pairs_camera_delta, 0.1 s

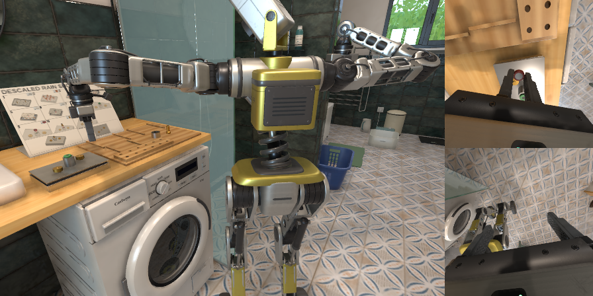R 487 -269 988, 2 93 37, 100 -4 5, 110. L -468 -40 836, 3 93 37, 55 30 -78, 21. Base. Camera 1257, -2 -93 -37

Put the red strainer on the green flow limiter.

R: position x=+0 y=+0 z=+0 | L: position x=-31 y=+15 z=-39 rotation rx=-0.2 ry=-0.2 rz=+0.2 grip=-21 | base forward=+0 left=+0 turn_left=+0.0
